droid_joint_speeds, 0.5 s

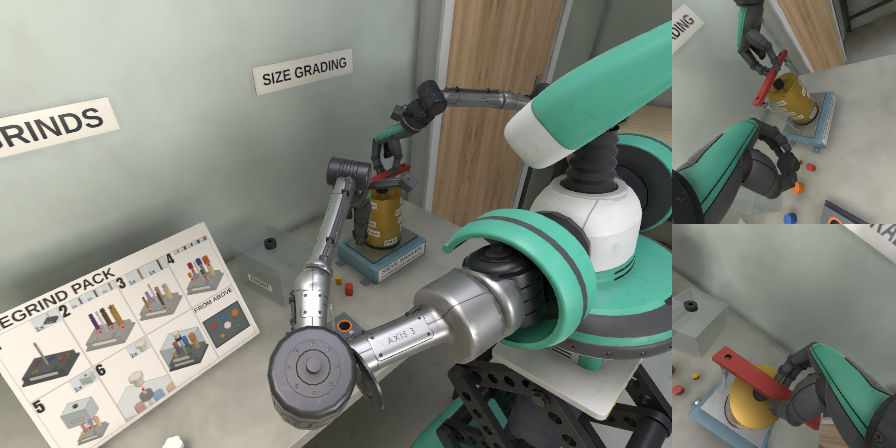R joints 113 36 -85 106 77 -78 70, 516 -16 276, -6 15 -99, 99 10 -5, 21, tips 15 20 124, 23 57 125, 6 55 125, -10 43 56, -22 42 51. L joints 78 82 -49 136 96 -70 10, 388 187 243, 1 0 -100, -72 70 -1, 28, tips 15 -26 124, 24 -68 125, 6 -70 125, -10 -43 56, -22 -42 51. Torso joints 226. Base. Camera -101 621 712, 66 -50 -56, -63 -78 -5

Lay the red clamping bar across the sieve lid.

[-0.02, 0.02, -0.05, 0.03, -0.03, 0.05, 0.03, 0.93, 0.000, 0.000, 0.000, 0.000, 0.000, 0.000, 0.000, 0.000, 0.000, 0.000, 0.000, 0.000, 0.000, 0.000, 0.000, -0.01, 0.00, -0.01, 0.00, -0.01, 0.01, 0.00, 0.86, 0.000, 0.000, 0.000, 0.000, 0.000, 0.000, 0.000, 0.000, 0.000, 0.000, 0.000, 0.000, 0.000, 0.000, 0.000, 0.004, 0.000, 0.000, 0.000]
